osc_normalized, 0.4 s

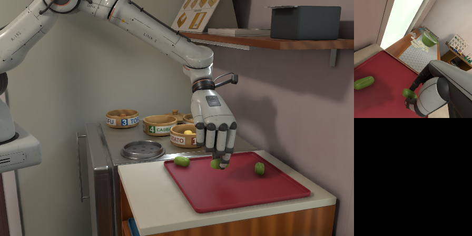R 544 -506 71, 1 1 -100, -37 -93 -1, 8, tips 21 44 177, 23 85 178, 9 62 94, -14 57 83, -30 58 75. Base. Camera -117 -1175 440, 59 77 -26, 79 -61 0

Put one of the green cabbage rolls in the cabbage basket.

[0.115, 0.462, 0.134, -0.004, -0.006, 0.199, 1.00, 0.000, 0.000, 0.000, 0.000, 0.000, 0.000, 0.000, 0.007, -0.013, -0.003, 0.019, -0.008, 0.000, 0.000, 0.000, 0.000, 0.000, 0.000]
